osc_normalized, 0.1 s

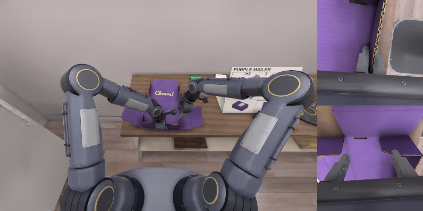R 494 -135 879, 2 23 -97, -100 2 -2, 77. L 412 -43 819, 1 -31 -95, -100 -1 -1, 4. Base. Head 0 52. Camera 47 0 1512, 61 0 -79, 0 -100 0

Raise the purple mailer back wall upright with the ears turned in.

[0.000, 0.000, 0.000, 0.000, 0.000, 0.000, -0.47, 0.000, 0.000, 0.025, 0.000, 0.000, 0.000, 0.49, 0.000, 0.000, 0.000, 0.000, 0.000]
